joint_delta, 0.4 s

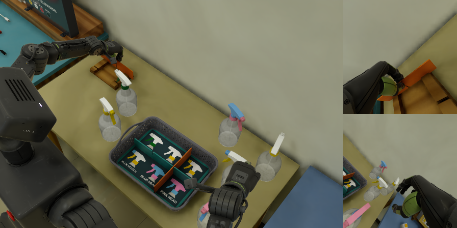R joints -19 81 36 123 78 -56 10, 444 -365 352, 29 1 -96, 90 34 28, 36, tips 15 21 124, 24 73 126, 6 73 125, -10 40 66, -21 39 60. L joints 71 45 -100 41 82 -23 11, 648 495 65, 7 15 -99, -99 -8 -8, 0, tips 15 -43 124, 24 -54 126, 7 -54 125, -10 -40 62, -21 -40 56. Torso joints 462. Base. Camera -43 -572 1313, 43 43 -80, 73 -69 2

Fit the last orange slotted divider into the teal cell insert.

R501502501499502499500499t500500500i500500500m500500500r500500500l500500500 L637582427750259351848500t507460474i494523488m498520488r500499495l500499497 T498 B500500500
